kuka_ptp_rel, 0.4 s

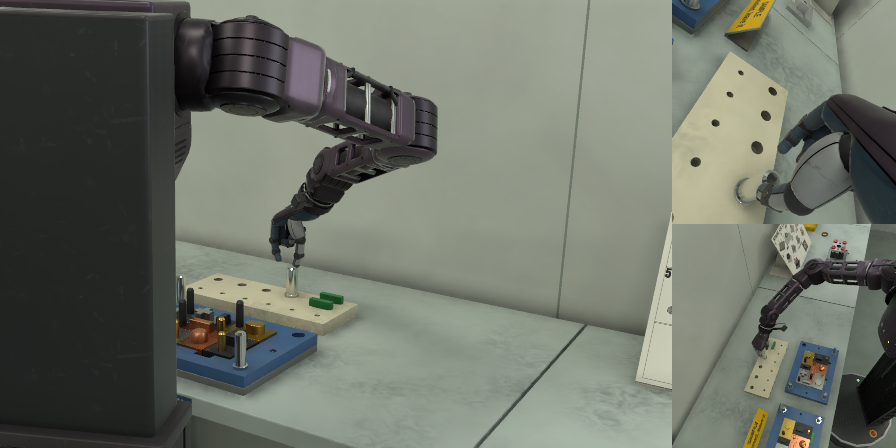R joints 68 40 -94 74 97 -34 -29, 565 -129 914, 0 1 -100, 59 81 0, 19, tips 13 17 104, 13 62 106, 5 37 62, -8 34 55, -18 33 50. Torso joints 779. Base. Camera -949 -392 1371, 96 11 -25, 12 -99 3

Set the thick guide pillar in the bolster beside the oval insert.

PTP_REL {A1 -2.63, A2 -1.41, A3 1.04, A4 -3.93, A5 1.21, A6 1.24, A7 -3.60}
GRIP(19.6)
